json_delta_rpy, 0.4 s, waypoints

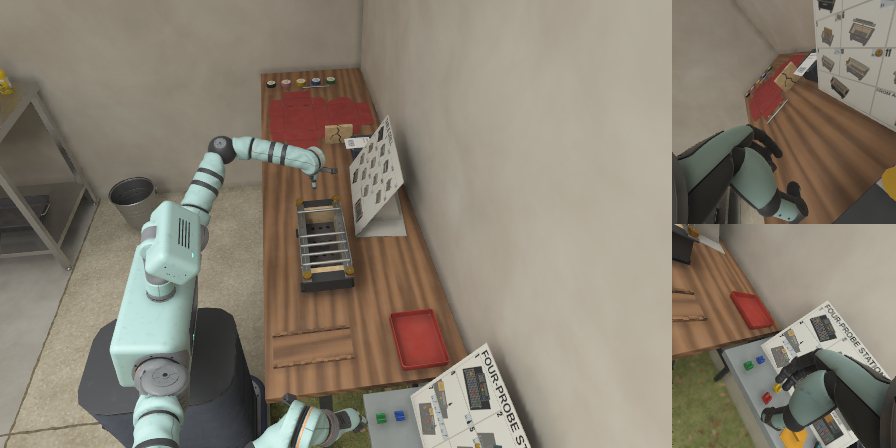R 489 -353 1050, 0 0 -100, 96 28 0, 33, tips 13 17 105, 20 62 105, 5 62 106. L 501 532 1016, -1 -1 -100, 1 -100 1, 23, tips 14 -15 91, 14 -64 91, 5 -36 62. Base. Camera 430 -666 2026, 9 69 -72, 99 -13 0

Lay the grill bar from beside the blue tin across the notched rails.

{"right": {"position": {"x": 0.0, "y": -0.2, "z": 0.0}, "thumb": {"thumb_x": -0.2, "thumb_y": -0.1, "thumb_z": -0.4}, "index": {"index_x": -0.4, "index_y": 0.6, "index_z": 0.0}, "middle": {"middle_x": -0.2, "middle_y": -0.8, "middle_z": -0.5}}, "left": {"position": {"x": -5.4, "y": 82.8, "z": -38.9}, "rotation": {"roll": 0.5, "pitch": -0.3, "yaw": -0.3}, "grip": 0.24, "thumb": {"thumb_x": -0.3, "thumb_y": -0.9, "thumb_z": -0.4}, "index": {"index_x": 0.5, "index_y": 7.3, "index_z": 0.1}, "middle": {"middle_x": 1.0, "middle_y": 0.0, "middle_z": 0.0}}, "base": {"forward": 0.0, "left": 0.1, "turn_left": 0.0}}
